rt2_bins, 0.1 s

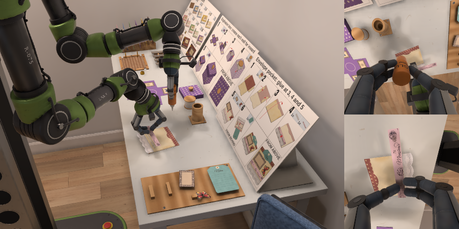R 373 56 835, 0 -1 -100, -99 -14 0, 5, tips 0 -11 128, 12 11 130, -12 11 130. L 469 96 965, -1 3 -100, -30 -95 -2, 21, tips 0 21 145, 12 -18 146, -12 -17 146. Base. Camera 258 -944 1609, 16 80 -57, 98 -21 -3

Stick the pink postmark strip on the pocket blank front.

0 128 131 126 128 128 128 246 128 128 128 128 128 128 128 128 128 128 128 128 128 128 128 242 128 127 128 128 128 128 128 128 128 128 128 128
